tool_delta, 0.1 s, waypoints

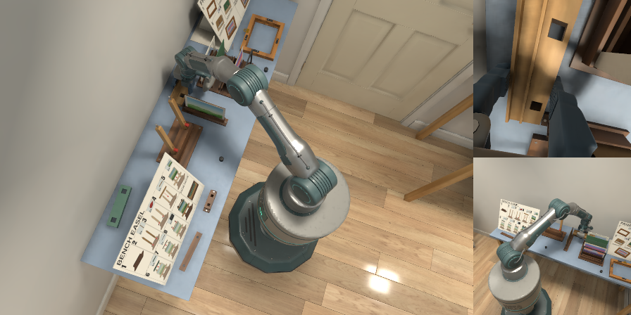R -83 1513 857, 0 100 0, 94 0 -33, 65. Base. Camera 1525, 8 94 33, 100 -9 0

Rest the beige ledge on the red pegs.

R494496460500500500487 B501500500
